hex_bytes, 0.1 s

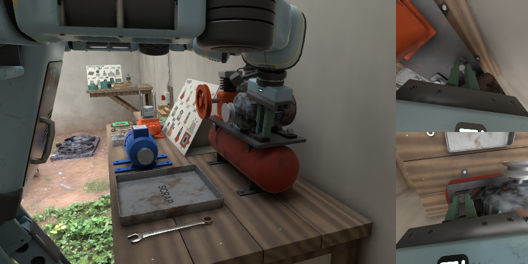R 160 187 692, -6 99 16, -41 -17 89, 14. L 182 185 882, 5 99 -15, 86 -12 -50, 14. Base. Camera 378, -1 26 97, 100 2 0

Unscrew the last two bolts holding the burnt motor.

8008008007F68017AEBB78037FD7FC7FF8027B6BC7800800800
